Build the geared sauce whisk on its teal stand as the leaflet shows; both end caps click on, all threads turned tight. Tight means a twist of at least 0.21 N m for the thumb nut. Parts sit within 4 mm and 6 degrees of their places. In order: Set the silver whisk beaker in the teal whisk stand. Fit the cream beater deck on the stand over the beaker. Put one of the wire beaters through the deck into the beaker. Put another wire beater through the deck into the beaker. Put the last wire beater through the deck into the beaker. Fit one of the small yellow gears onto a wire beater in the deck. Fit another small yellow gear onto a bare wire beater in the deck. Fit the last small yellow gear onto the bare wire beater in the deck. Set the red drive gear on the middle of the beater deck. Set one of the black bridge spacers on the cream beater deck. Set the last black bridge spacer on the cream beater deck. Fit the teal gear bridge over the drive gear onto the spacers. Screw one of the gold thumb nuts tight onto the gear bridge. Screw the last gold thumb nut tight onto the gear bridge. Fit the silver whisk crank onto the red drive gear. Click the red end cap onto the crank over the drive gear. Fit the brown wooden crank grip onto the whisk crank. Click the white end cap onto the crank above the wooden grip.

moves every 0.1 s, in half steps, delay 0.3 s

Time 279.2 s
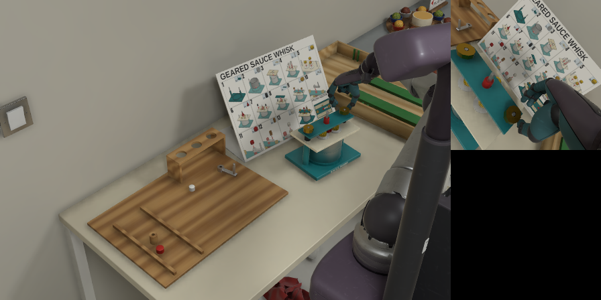C538 R593773651500600500413500550035t513524623i524575625m506574625r490540566l478539559e633708554

R499498496500458500500
R499498497500448500500
R499498497500460500500
hold
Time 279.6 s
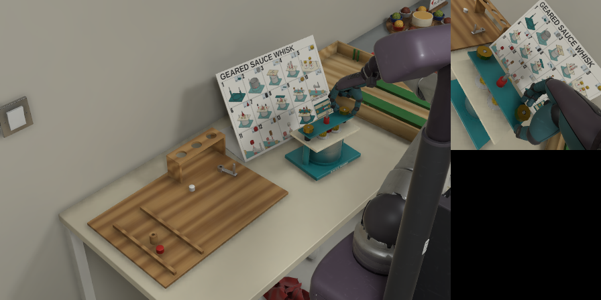C538 R594773646500600500409500541041t514518624i524575625m506574625r490540566l478539559e636708552

R501498496
hold
hold
hold
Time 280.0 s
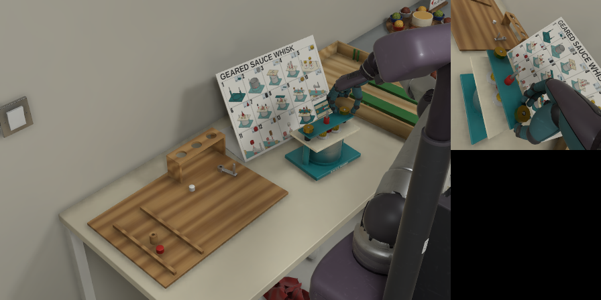C538 R593773646500600500402500518040t515519624i524575625m506574625r490540566l478539559e630714557

hold
Rt500505500i500495500m500496500
hold
Rt500505500i500495500m500496500
Rt500504500i500495500m500496500
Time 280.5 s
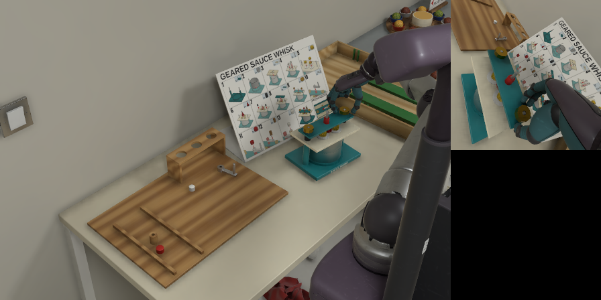C538 R593773646500600500402500518040t515519624i524574625m506574625r490540566l478539559e630714557

Rt500504500i500495500m500496500
Rt500499500i500495500m500496500
Ri500495500m500496500
Rt500502500i500499500m499500500
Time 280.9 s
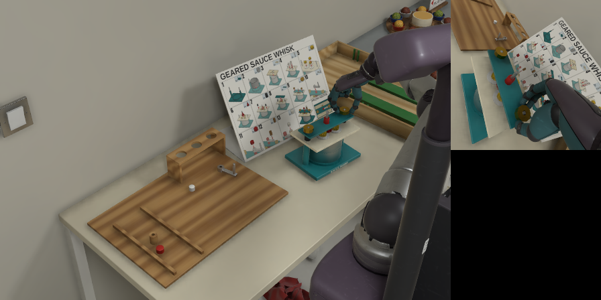C538 R593773646500600500402500518028t515524624i524567625m506568625r490540566l478539559e630714557

Rt501514497i499495498m500497498r500500498l501501499
Rt502525493i499491497m500492497r500500497l501500497
Rt503528490i498487495m500488495r500500497l501500497
Rt501521494i498490497m500491497r500500497l501500497
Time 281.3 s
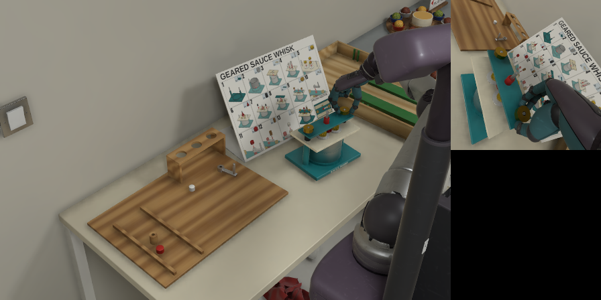C538 R593773646500600500402500518026t515524625i524565626m506566625r490540566l478539559e630714557

R499496497500508500500t501521494i498489497m499490497r500500497
R499496497500524500500r500500497l500500498
R501498498500548500500r500500497l500500498
R501498498500572500500t502524493m500490496l500501498
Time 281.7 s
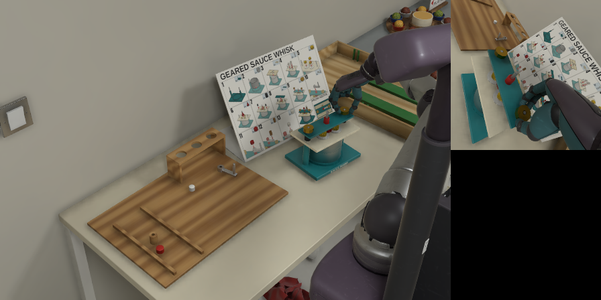C538 R593773646500600500402500518023t516527624i524564625m506565625r490540562l479539556e631714557

R501498498500582500500r500501497l500501498
R501498496502578501500t503524492i498489496l500501498e513426456
R501498498502570501500
R501498498502566501500t504525492m500488495r500501499l500501499
